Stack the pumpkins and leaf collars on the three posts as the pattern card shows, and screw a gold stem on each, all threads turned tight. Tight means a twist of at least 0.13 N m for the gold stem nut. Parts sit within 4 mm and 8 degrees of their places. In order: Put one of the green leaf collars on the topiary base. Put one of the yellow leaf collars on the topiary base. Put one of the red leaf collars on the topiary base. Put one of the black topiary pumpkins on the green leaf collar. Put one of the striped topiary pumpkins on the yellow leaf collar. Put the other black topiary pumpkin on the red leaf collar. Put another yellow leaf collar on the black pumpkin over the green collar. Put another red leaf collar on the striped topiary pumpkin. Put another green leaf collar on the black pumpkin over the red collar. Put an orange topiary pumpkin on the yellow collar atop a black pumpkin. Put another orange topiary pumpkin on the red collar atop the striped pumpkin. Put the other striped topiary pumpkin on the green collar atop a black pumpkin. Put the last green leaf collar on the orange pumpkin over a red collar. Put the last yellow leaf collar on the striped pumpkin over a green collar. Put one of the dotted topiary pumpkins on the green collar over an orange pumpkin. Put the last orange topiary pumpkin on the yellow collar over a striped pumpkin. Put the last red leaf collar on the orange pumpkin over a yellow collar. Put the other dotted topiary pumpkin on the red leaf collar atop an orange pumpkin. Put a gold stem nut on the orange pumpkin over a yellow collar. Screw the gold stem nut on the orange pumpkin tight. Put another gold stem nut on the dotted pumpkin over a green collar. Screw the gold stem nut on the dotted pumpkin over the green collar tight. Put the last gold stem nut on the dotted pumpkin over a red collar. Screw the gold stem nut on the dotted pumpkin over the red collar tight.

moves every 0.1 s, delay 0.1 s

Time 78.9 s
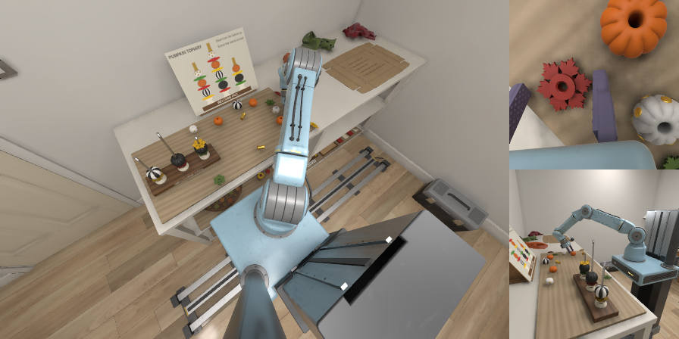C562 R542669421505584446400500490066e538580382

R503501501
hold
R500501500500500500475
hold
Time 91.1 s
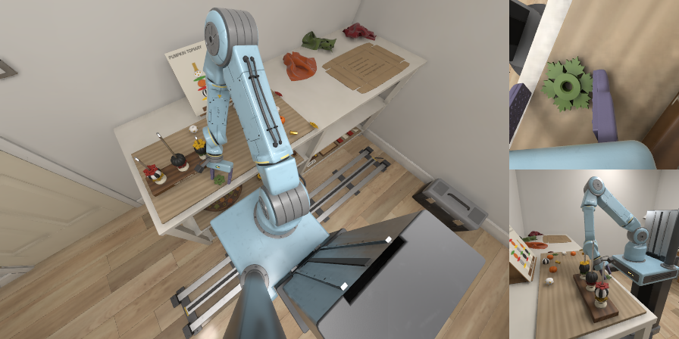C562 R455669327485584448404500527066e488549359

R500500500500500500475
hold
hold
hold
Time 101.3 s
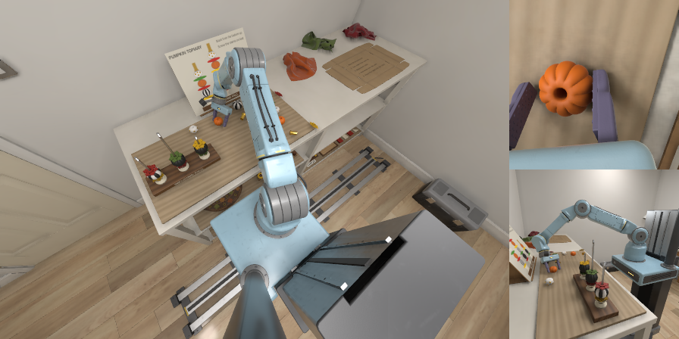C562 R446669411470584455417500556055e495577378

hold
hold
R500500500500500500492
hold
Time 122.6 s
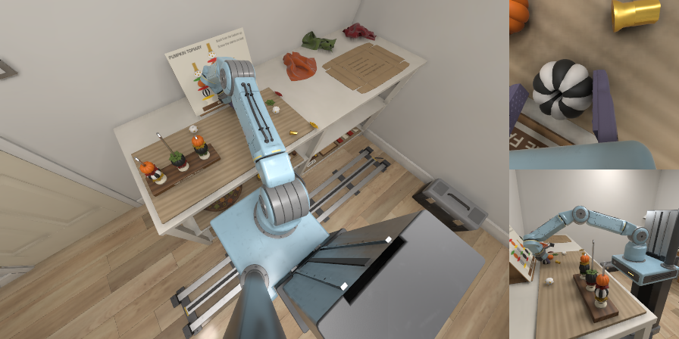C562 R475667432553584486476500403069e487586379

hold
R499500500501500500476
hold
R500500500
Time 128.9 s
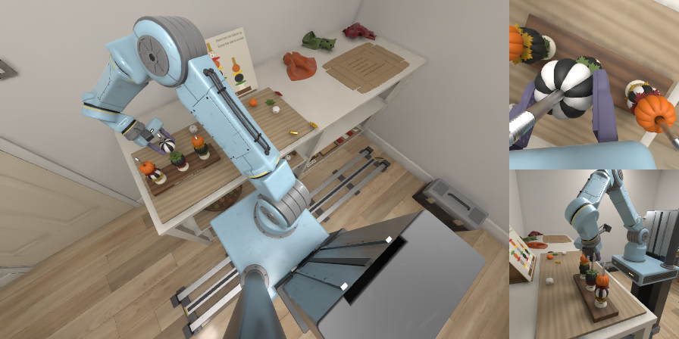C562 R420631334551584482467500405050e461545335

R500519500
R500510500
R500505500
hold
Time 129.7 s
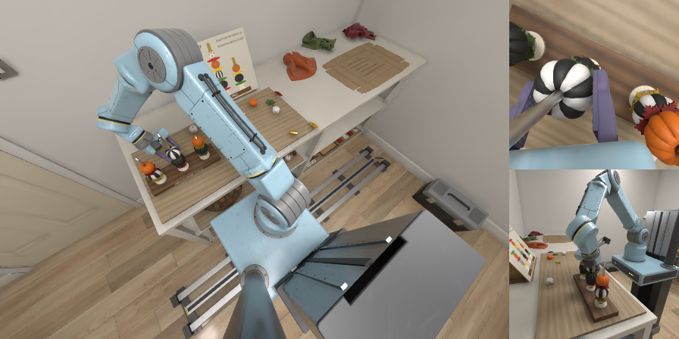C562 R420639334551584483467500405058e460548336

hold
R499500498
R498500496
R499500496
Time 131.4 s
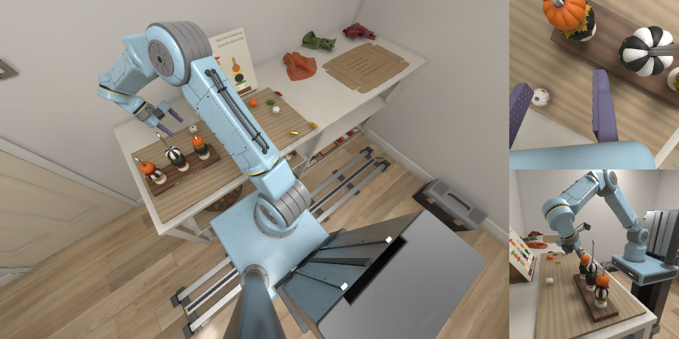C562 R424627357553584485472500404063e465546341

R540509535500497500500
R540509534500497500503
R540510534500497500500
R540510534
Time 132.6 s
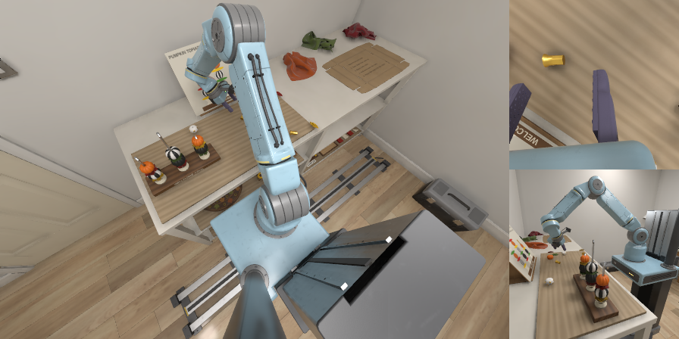C562 R478641404554584491485499401066e494548361

R541511533500497500500
R541510533500497500500e522511515
R541510532501497500500e523513516
R541511532
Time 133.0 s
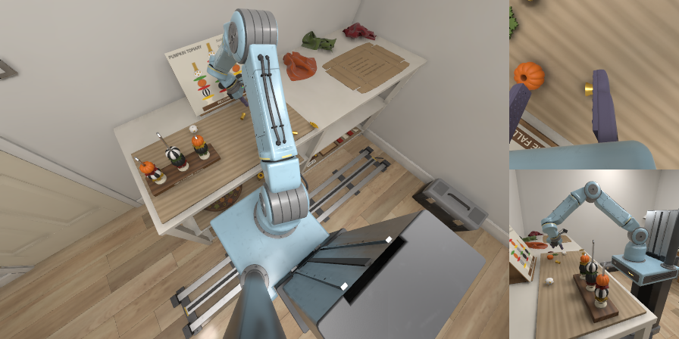C562 R494645417554584493488500401066e501552366

R541511532500498500500
R540511532500497500500
R538512530
R531513525501498500500
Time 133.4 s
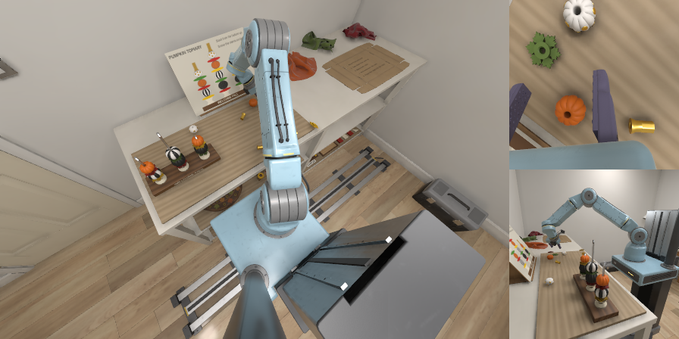C562 R512650431555584495492500400066e509559373

R522514517
R513515510500499500500
R505510504
hold
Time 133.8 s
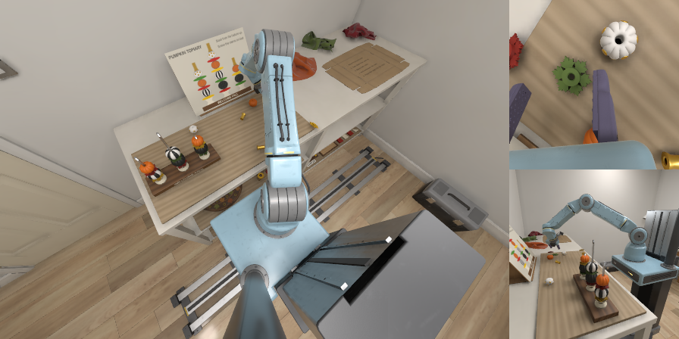C562 R522656439555584496493500400066e514566377

hold
hold
hold
R497500501500507500500
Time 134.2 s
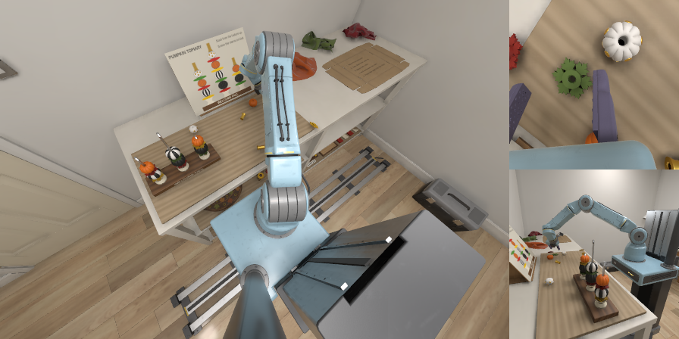C562 R522657439555584496494500400066e514567377

R495500502500514500500
R495500502500518500500
R496499502500518500500
R496500502500518500500
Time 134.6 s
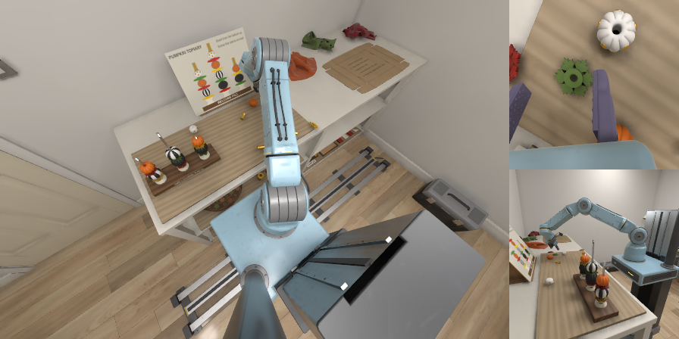C562 R520656440553584485473500404066e512571379

R495502502500517500500
R496512501500512500500
R498522500500507500500
R499524500e503518506
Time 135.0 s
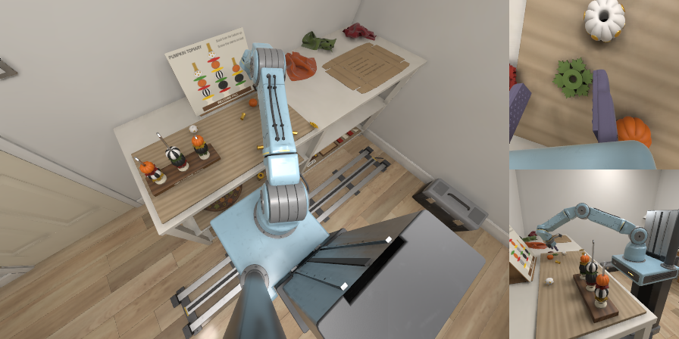C562 R518660441548584475454500411066e510579382

R500520501500501500500
R501514502
R502510503
R502506504
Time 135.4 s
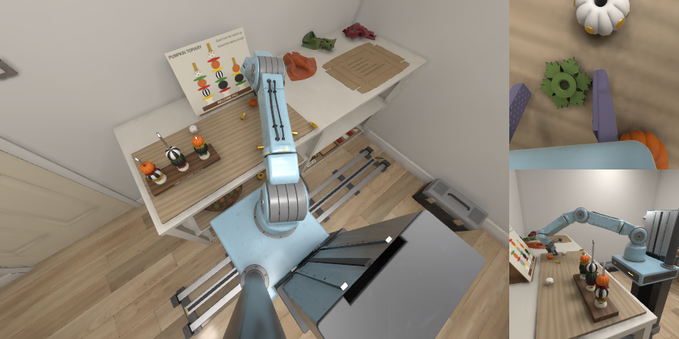C562 R518667441548584474452500412066e511586384

R503503504
hold
R501500501
R500500501500500500475
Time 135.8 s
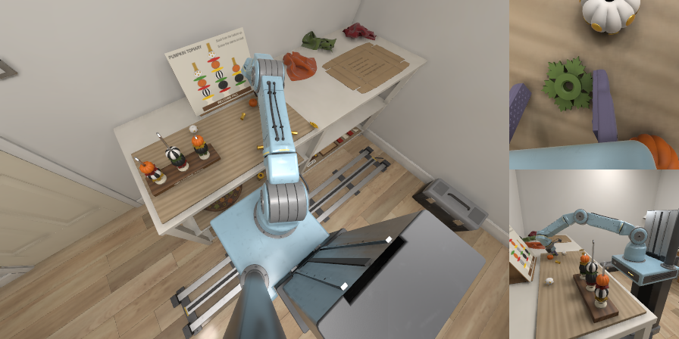C562 R519669442548584474452500412066e511589385

hold
hold
hold
hold
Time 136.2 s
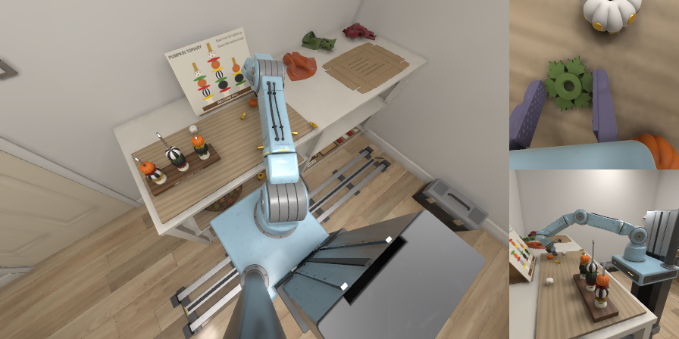C562 R519669442548584474452500412048e511589385

hold
R500500500500500500491
hold
hold
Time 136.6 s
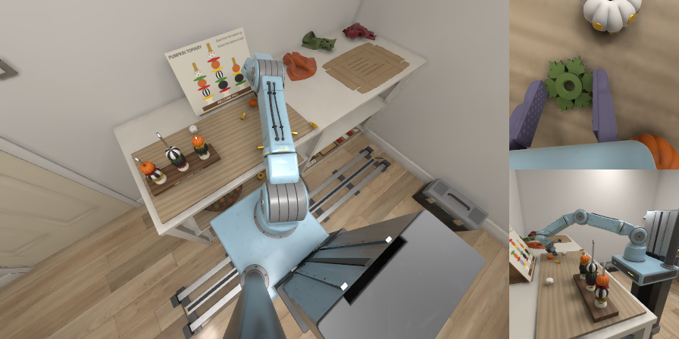C562 R519669442548584474452500412047e511589385

hold
hold
R500490500
R498480498
R489472493500502500500
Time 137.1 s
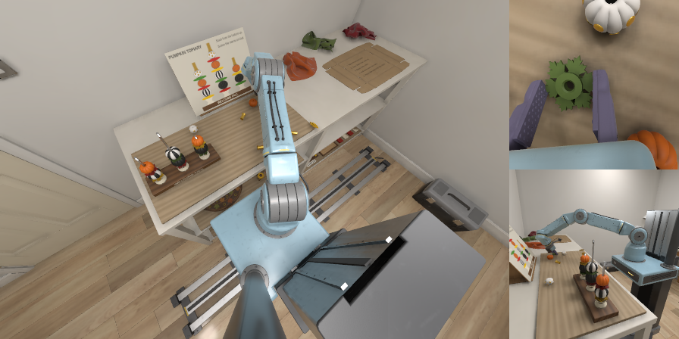C562 R519665442548584474452500412047e511586384

R479471487500504500500
R467475480500505500500
R460481475500506500500
R456485472499507500500
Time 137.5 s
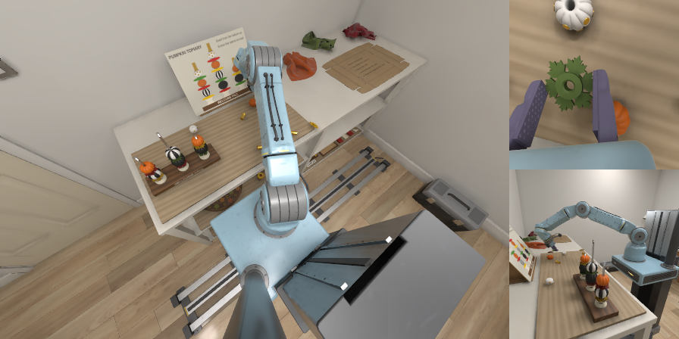C562 R506654434546584471446501416047e505574380

R456486472499508500500e485482489
R456487472500507500500
R456487472500507500500
R456487471500508500500
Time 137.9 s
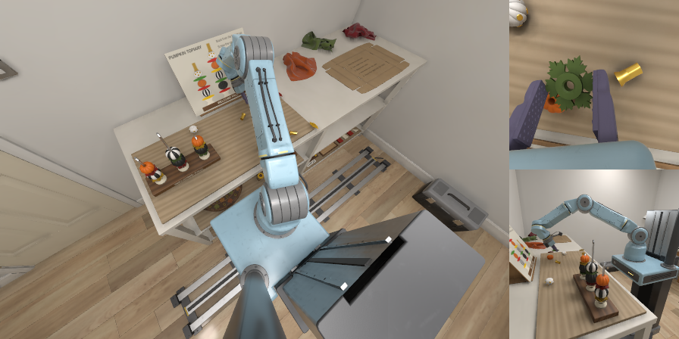C562 R487648422543584466437501422047e498567375

R456487471500508501500
R456487471499507501500
R457487471499507500500
R457487471500508500500
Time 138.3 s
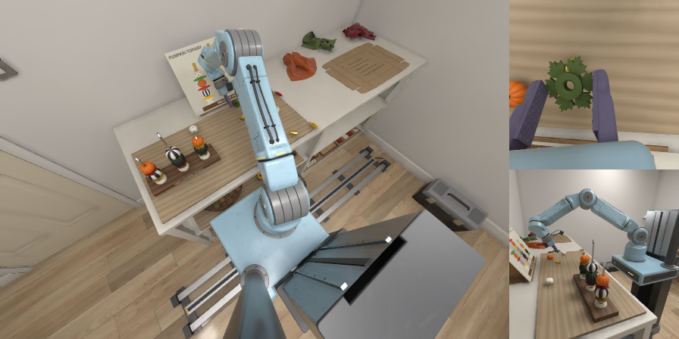C562 R471644410538584462430500429047e492563370

R458486470500508500500e486491488
R459487470500507500500
R458487469499507500500
R458486468499508500500
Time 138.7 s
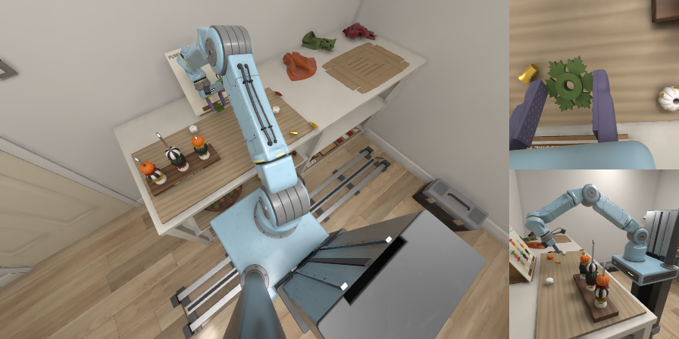C562 R453638397534584458422501437047e485558365

R459486468500508501500
R461486467500508500500
R461487466500508500500
R461487464500508500500
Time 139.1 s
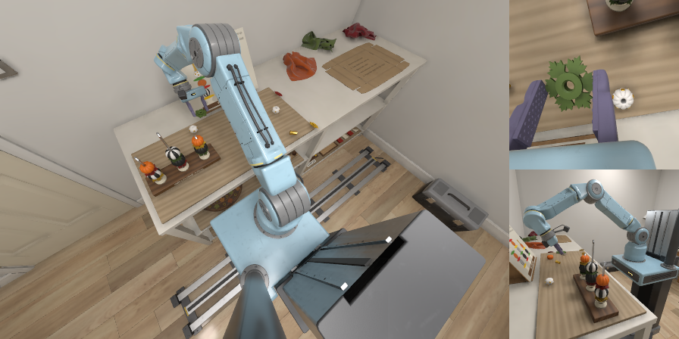C562 R435632382529584454415500447047e477555358

R465486463500508500500
R466486462500508500500
R467486461499508500500e491492485
R468486458499509501500
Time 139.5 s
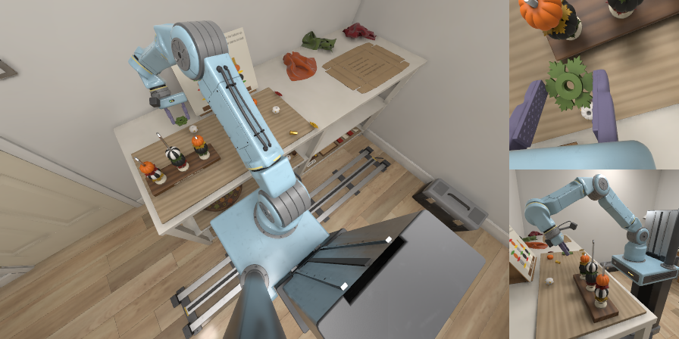C562 R420626366523584451409501458047e471551351

R470486458500509501500
R471485457500509500500
R472486458500508500500
R475487460500508500500
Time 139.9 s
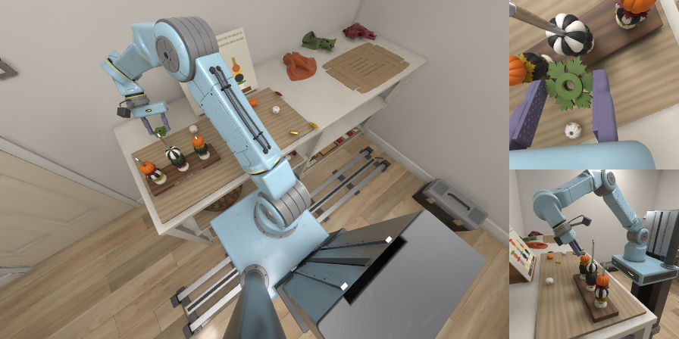C562 R407619347516584448405500470047e467546342

R479489463499507500500
R484491472499506500500
R489494481500504500500
R494496490500502500500
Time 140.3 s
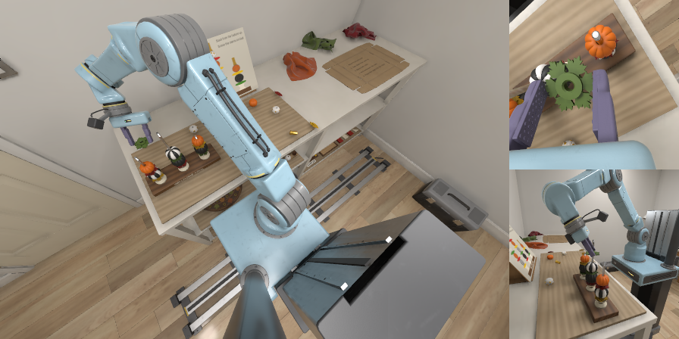C562 R399615333511584447402500480047e464542335

R498499496
R500500500
hold
R499500499
R497500493
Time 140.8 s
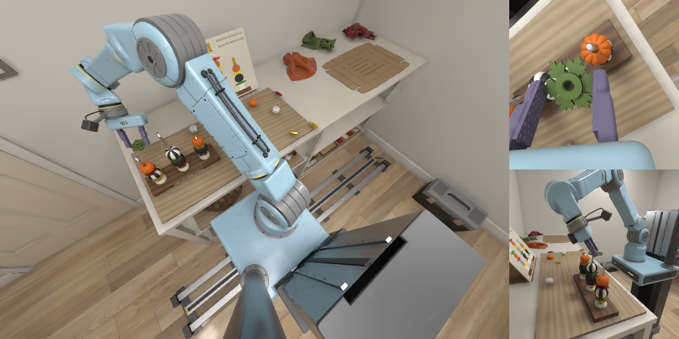C562 R398614331511584447402500481047e464542333

R494501485
R492501481
R493500483
R495501488
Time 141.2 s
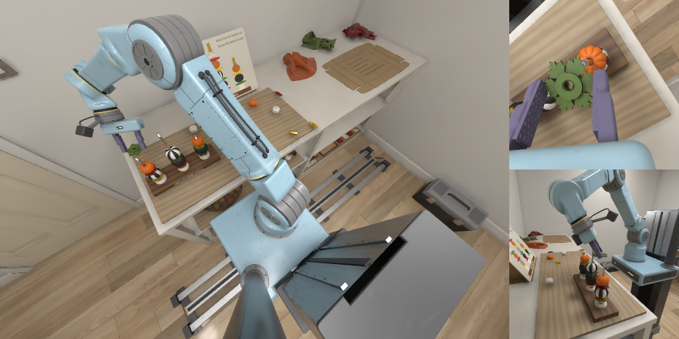C562 R396615326511584447402500480047e462542331

R497502493
R499504497
R500506499
R500508500
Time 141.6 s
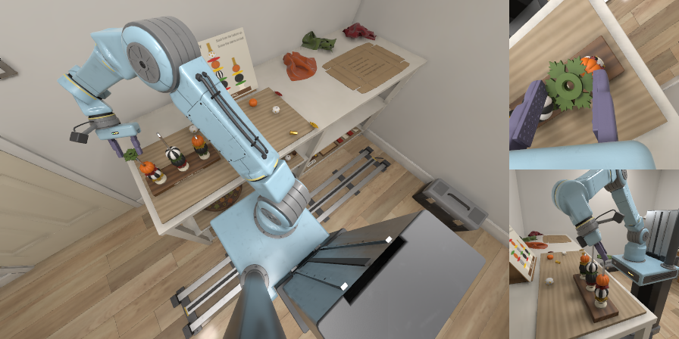C562 R394616322511584447402500480047e461542330

R500510501
R500512500
R500516500
R500526500
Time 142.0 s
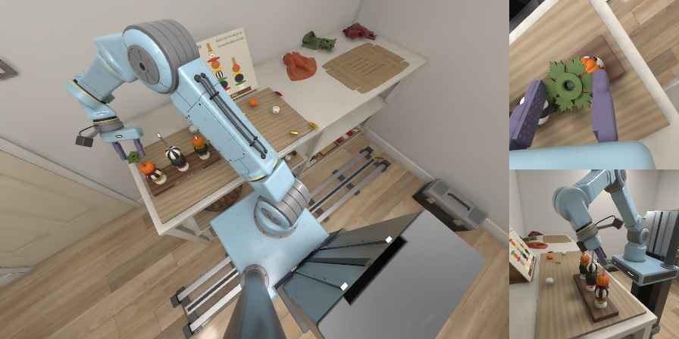C562 R394620322511584447402500480047e460543330

R500533500
R500524500
R500511500
hold
